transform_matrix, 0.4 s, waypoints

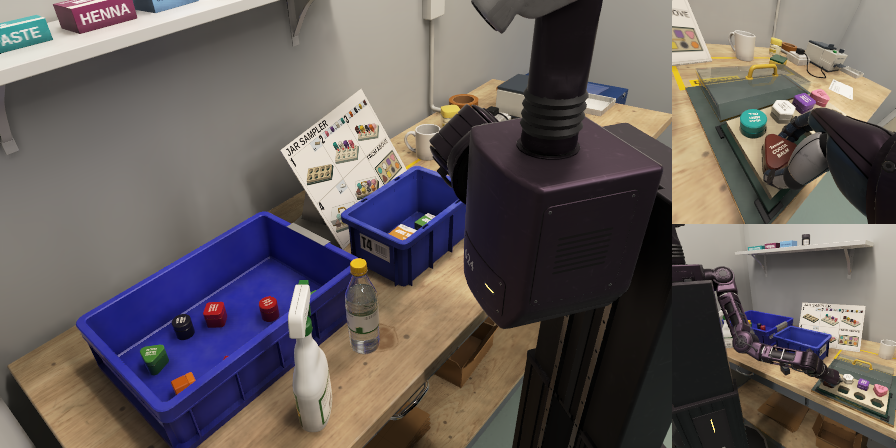R -283 -518 57, 38 -19 -91, -45 -90 0, 41, tips 13 12 104, 20 65 105, 5 65 105, -8 36 47, -18 35 43. Base. Camera 380 502 846, -12 -81 -57, -97 21 -9
matrix: 0.810 -0.446 0.381 -0.283 -0.406 -0.895 -0.185 -0.518 0.424 -0.005 -0.906 0.057; gripper: 0.041; thumb: 0.013 0.012 0.104; index: 0.020 0.065 0.105; middle: 0.005 0.065 0.105; ring: -0.008 0.036 0.047; little: -0.018 0.035 0.043
base: 0.000 0.000 0.000

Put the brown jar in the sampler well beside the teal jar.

matrix: 0.810 -0.446 0.382 -0.283 -0.406 -0.895 -0.183 -0.518 0.424 -0.007 -0.906 0.056; gripper: 0.046; thumb: 0.013 0.008 0.104; index: 0.020 0.069 0.105; middle: 0.005 0.069 0.105; ring: -0.008 0.035 0.048
